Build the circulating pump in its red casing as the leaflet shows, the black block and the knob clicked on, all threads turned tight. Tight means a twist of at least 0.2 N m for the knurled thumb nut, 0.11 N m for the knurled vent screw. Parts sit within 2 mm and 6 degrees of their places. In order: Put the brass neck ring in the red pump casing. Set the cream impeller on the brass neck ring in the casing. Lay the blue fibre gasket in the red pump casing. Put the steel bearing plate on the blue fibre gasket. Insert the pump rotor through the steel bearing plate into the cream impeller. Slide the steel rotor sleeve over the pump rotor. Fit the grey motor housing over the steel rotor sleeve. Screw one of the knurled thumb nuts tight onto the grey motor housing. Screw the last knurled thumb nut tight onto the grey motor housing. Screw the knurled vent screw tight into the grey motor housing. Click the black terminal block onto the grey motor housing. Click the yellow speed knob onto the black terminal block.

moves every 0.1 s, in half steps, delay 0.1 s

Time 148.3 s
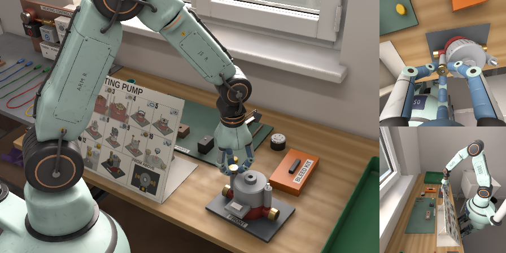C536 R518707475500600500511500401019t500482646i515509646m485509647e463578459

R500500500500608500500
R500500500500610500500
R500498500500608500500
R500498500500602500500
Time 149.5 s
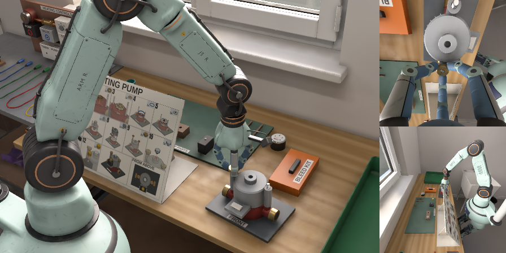C536 R518707475500600500414500450022t500481647i516510647m484509647e463578459

R500500500500436500500t500495499i505502499m495504499
R500500500500412500500t500495499m495504499
R500500500501400498500t500498500i503501500m497502500
R500500500501398498500
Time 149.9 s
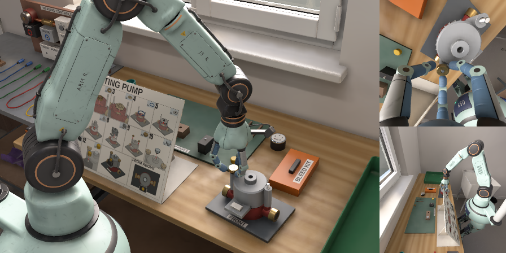C536 R518707475500600500451500413033t500475646i520512646m479512646e463578459

R500500500500400500500
R500500500500398500500
R500500500500398500500
R500500500500398500500
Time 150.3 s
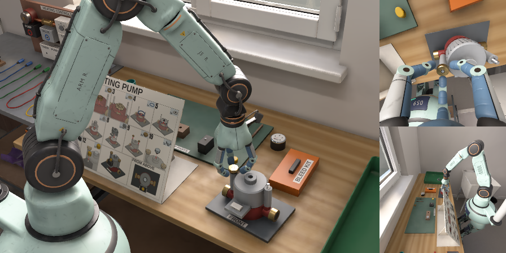C536 R518707475500600500527500404033t500476646i521512646m478513647e463577459

R500500500500400500500
R500500500500400500500
R500500500500398500500
R500500500500398500500
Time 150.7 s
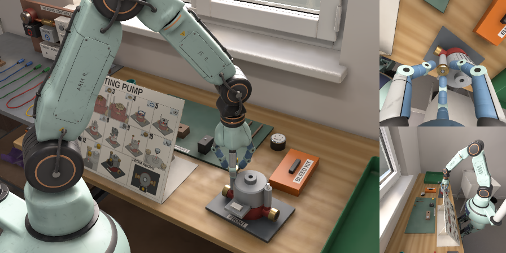C536 R518707475500600500581500441033t500476646i521512646m478513647e463577459

R500500500500398500500
R500500500500398500500
R500500500500400500500
R500500500500398500500
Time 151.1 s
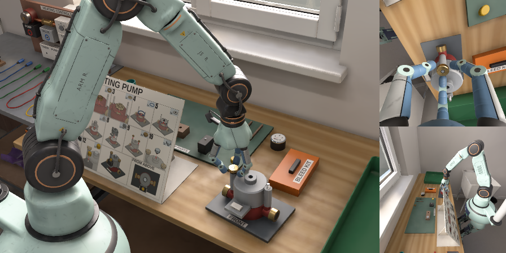C536 R518707475500600500599500515033t500476646i521512646m478513647e463577459

R500500500500398500500
R502500501500396500500
R502500501500396500500
R500500500500396500500
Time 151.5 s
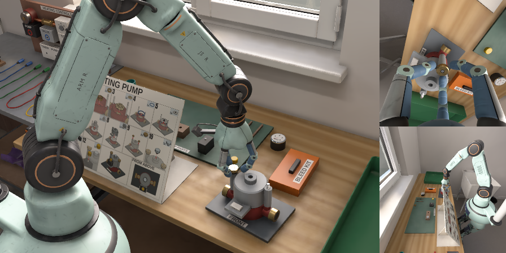C536 R519707475500600500552500586033t500476646i521512646m478513647e463578459

R498500499500400500500
R500500500500398500500
R500500500501398498500
R500500500501404498500
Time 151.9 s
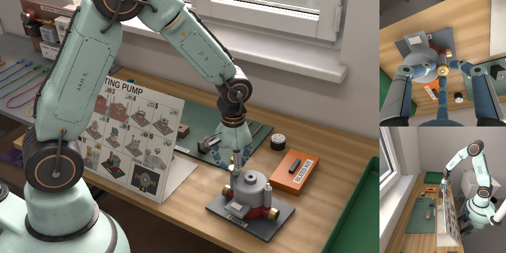C536 R519707475500600500478500597033t500476646i521512646m478513647e463578459

R500500500500440500500
hold
hold
hold
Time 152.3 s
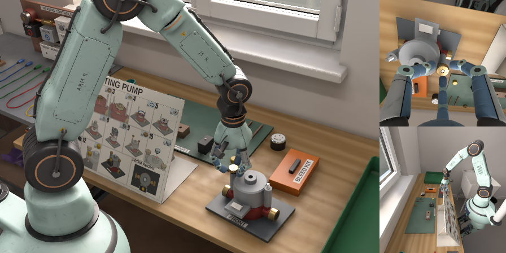C536 R518707475500600500445500583033t500476646i521512646m478513647e463578459

Rt500505500i496498500m505497500
R500500500500504500500
R500500500500506500500t500505500i496498500m505497500
R500500500500508500500t500505500i496497500m505497500
R500500500500510500500t500499500i496497500m505497500
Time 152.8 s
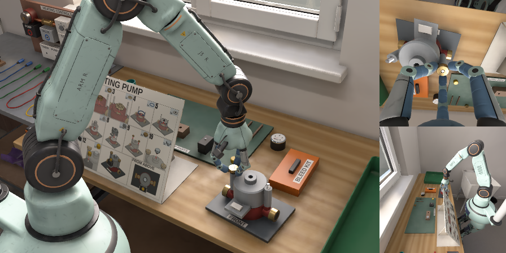C536 R518707475500600500447500585024t500480647i518510647m483510647e463578459

R500500500500520500500t500501499i499499499m502499499
R500500500500552500500t500509496i490495495m511494494
R500500500500584500500t500517492i481490489m519489488
R500500500500600500500t500520490i476488485m523485484
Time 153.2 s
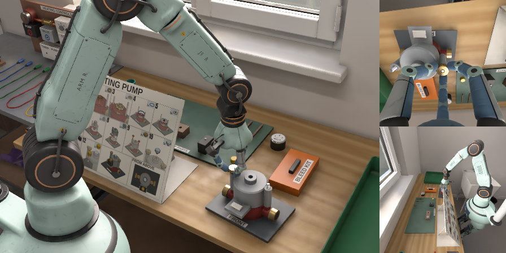C536 R518707475500600500474500597021t500481646i517509646m485510647e463578459

R500500500500602500500
R499498502500602500500m522484485
R499498502500602500500
R500498500500602500500
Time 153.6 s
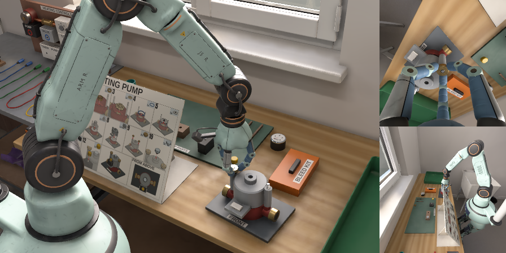C536 R518707475500600500549500587019t500482646i516508646m486509646e463578459

R500498500500602500500
R500498500502602501500
R500498500502602501500
R499498502500602500500
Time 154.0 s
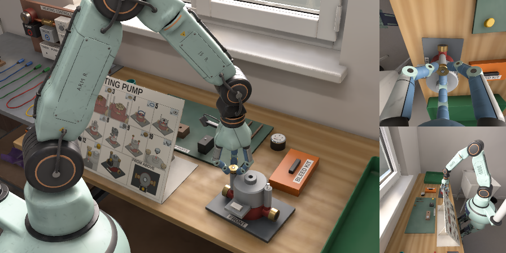C536 R518707475500600500596500528019t500482646i515508646m485509646e463578459

R499498502500604500500
R500498500500602500500
R500500500500604500500
R499500502500602500500
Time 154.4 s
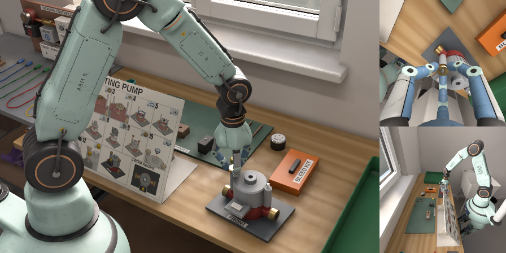C536 R518707475500600500588500452019t500482646i516508646m486509646e463578459

R499498502500600500500i477489486m521484484
R500498500500590500500
R502498501500580500500
R502498501501562498500i476491486m520482485
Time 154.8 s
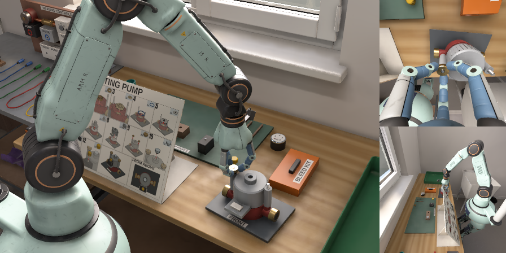C536 R518707475500600500536500407019t500482646i517507646m487511646e463578459

R502498501501548498500
R502498501500528500500i474494486m517479486
Ri474495486m517477485
Ri475497486m517476484
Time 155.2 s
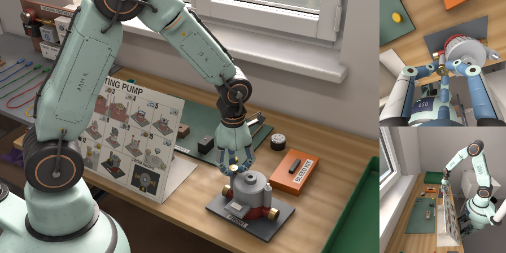C536 R519707475500600500507500400019t500482646i516505645m487513646e463578459

hold
Rt500514493i482494490m516483488
Rt500505498i493499498m505493497
Rt500499500i501501500m499500500
Rt500497500i502502500m497501500
Rt500496500i503502500m497501500
hold
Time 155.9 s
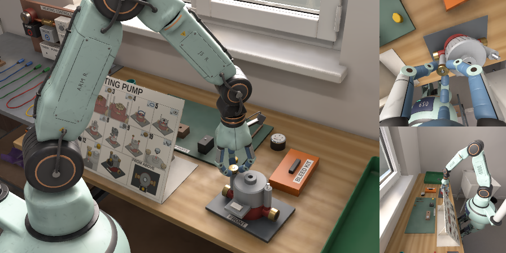C536 R519707475500600500507500400024t500480646i519505646m485515647e463578459

Rt500499500i501501500
Ri500503500m497500500
Rt500499500i500504500m497498500
Rm497498500
Ri500503500m498498500
hold
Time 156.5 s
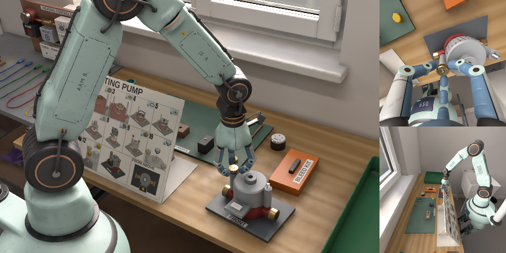C536 R518707475500600500507500400029t500477646i520510646m481513647e463578459

Rm499499500
Rt500504500i497499500m504497500
Rm504497500
Rt500504500i497498501m504497500
Rt500504501i497498501
